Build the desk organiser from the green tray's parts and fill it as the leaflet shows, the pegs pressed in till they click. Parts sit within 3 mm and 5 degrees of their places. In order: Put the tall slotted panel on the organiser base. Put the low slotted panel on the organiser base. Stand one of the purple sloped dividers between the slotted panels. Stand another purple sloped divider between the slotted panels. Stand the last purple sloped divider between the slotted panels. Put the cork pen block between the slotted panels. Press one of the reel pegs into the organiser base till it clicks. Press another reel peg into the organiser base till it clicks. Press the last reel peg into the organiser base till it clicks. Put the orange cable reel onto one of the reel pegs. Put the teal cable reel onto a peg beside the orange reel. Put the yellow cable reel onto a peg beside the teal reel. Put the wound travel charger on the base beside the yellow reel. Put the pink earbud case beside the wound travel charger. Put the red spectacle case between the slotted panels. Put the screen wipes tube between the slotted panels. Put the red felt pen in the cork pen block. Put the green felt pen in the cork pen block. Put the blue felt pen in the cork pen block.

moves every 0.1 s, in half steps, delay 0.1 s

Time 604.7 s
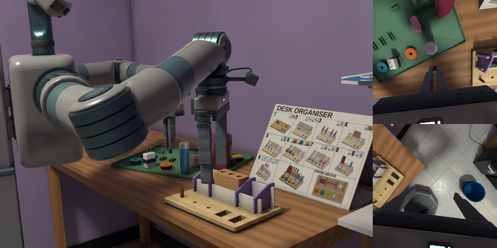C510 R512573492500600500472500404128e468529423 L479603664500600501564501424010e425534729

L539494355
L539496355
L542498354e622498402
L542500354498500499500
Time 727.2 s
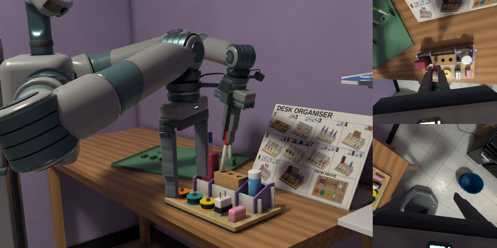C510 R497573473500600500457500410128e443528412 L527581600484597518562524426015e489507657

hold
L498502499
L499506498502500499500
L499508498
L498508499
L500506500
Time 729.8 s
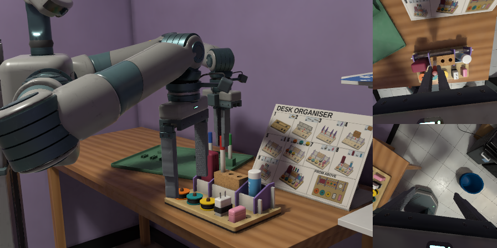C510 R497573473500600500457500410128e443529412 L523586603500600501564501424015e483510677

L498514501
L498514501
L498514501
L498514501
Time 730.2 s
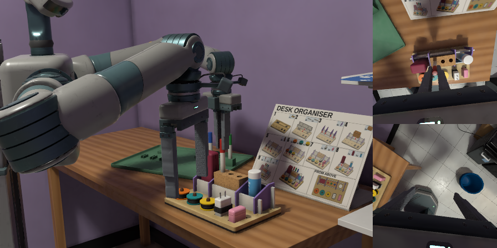C510 R497573473500600500457500410128e443529412 L523589603500600501565501424015e483511677

L498514501
L498516501
L498516501
L498514501
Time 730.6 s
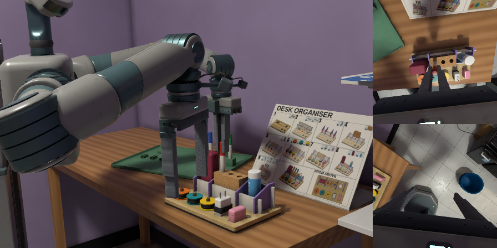C510 R497573473500600500457500410128e443529412 L523591603500600501565501424015e484513677

L498514501
L498514501
L498514501
L498512501
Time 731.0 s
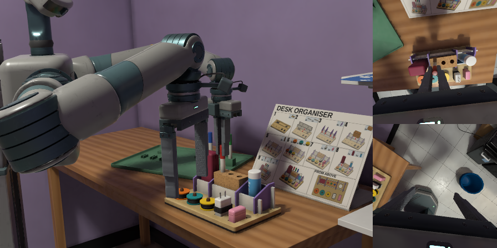C510 R497573473500600500457500410128e443529412 L523594603500600501565501424015e484515677

L498508501
hold
hold
hold
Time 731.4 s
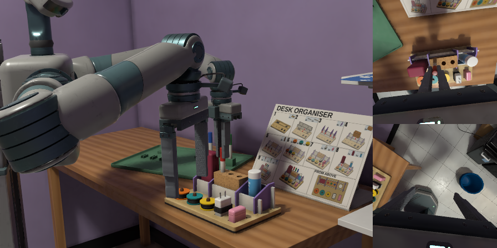C510 R497573473500600500457500410128e443529412 L523595603500600501565501424015e484516677

L498500501498500499520
hold
hold
hold
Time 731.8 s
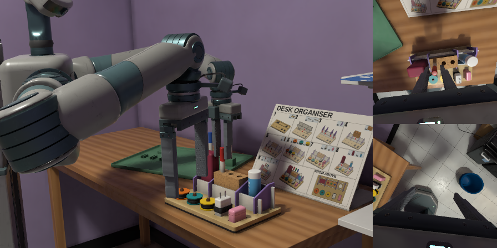C510 R497573473500600500457500410128e443529412 L523596604500600501565501424035e484516678

L498492501
L498470501e500480494
L499448504e495464496
L499430512501502498500
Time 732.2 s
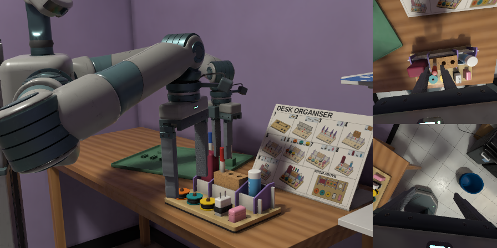C510 R497573473500600500457500410128e443529412 L523595604500600500565501424035e484515678

L500426523501504498500
L500436535500506500500
L504452551500510500500
L509470579500516500500
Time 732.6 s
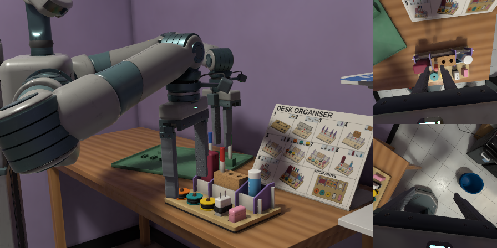C510 R497573473500600500457500410128e443529412 L524585606501600501563500423035e481509679

L513482608500524500500
L515492631500530500500
L515498646500536500500e447518583
L515502652500538500500e444516580
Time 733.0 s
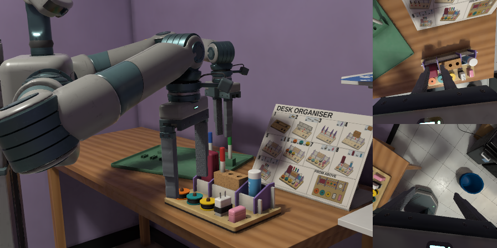C510 R497573473500600500457500410128e443529412 L526581619500600500555500416035e476509689

L514502654500542500500
L514502654502542501500
L514502654502544501500
L516502654502544501500
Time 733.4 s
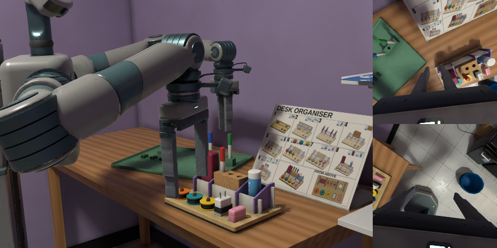C510 R497573473500600500457500410128e443529412 L529581642500600500536500407035e467512702

L516504654501544498500e452518551
L516506654501544498500e454514545
L515510652501542498500
L514512648501540498500
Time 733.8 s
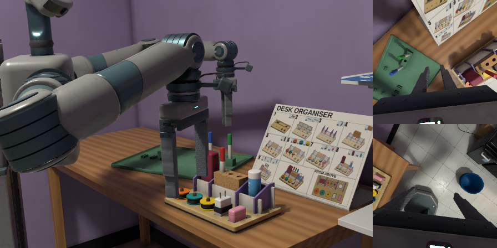C510 R497573473500600500457500410128e443529412 L532582665500600500514500401035e459515710

L514516639502536501500
L512520624502530501500
L510524609502526501500
L508528588502520499500
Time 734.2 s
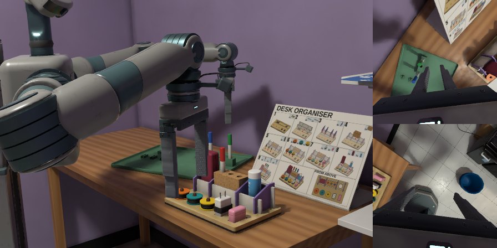C510 R497573473500600500457500410128e443529412 L535584687500600499494499400035e455518715

L505532570501514498500
L503536549501510498500e499516504
L501538534
L501534519
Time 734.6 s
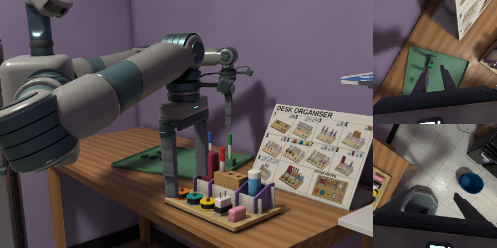C510 R497573473500600500457500410128e443529412 L536589699500600499485499401035e453521717

L500528508
L499518504
L498510501
hold
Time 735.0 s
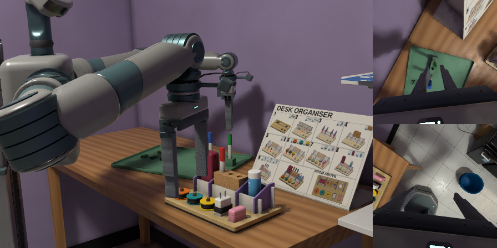C510 R497573473500600500457500410128e443529412 L537594701500600500483500401035e453523717

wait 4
L498500499
hold
hold
L498498499
hold
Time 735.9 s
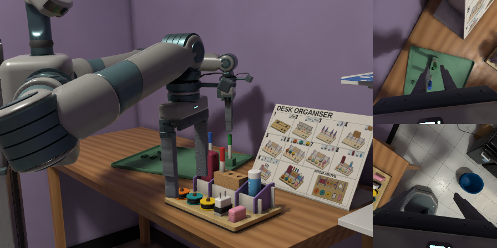C510 R497573473500600500457500410128e443529412 L537595701500600500483500401035e453524717

hold
L498510499
L498524499
L498544499
L498558499
L498558501
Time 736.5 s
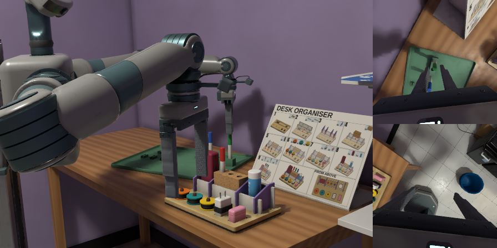C510 R497573473500600500457500410128e443529412 L537599700500600500483500401035e453525717

L498550501
L498532501
hold
hold
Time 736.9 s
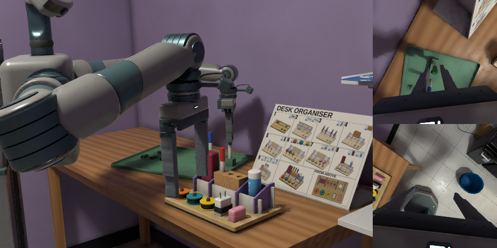C510 R497573473500600500457500410128e443529412 L537606701500600500483500401035e453529717

hold
hold
L498498499500500500472
hold
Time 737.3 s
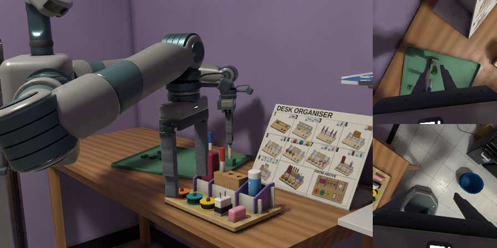C510 R497573473500600500457500410128e443529412 L537607701500600500483500401032e453530717

hold
hold
L498494501
L498476501
L498450501e501474498
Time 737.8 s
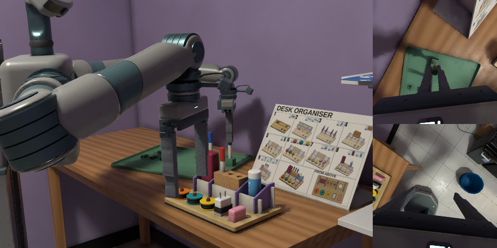C510 R497573473500600500457500410128e443529412 L537607700500600500483500401015e454530717

L498424499e499460498
L498408499
L496414491
L495428480502500501500
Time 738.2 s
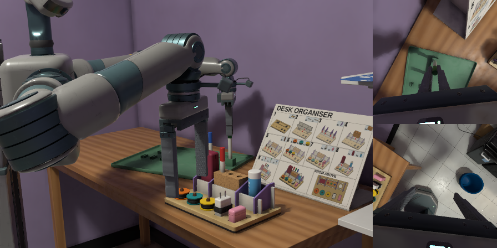C510 R497573473500600500457500410128e443529412 L537598701500600500483500401015e453525717

L495440453502502501500
L493444423504504499500
L490444395506504500500e521462477
L487444378506506500500
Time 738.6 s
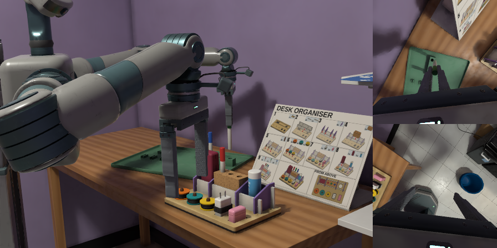C510 R497573473500600500457500410128e443529412 L536588695500600501483501402015e454520716

L486446367506506500500
L487448363506506500500
L488452361509506498500
L488452361509506498500e552458440
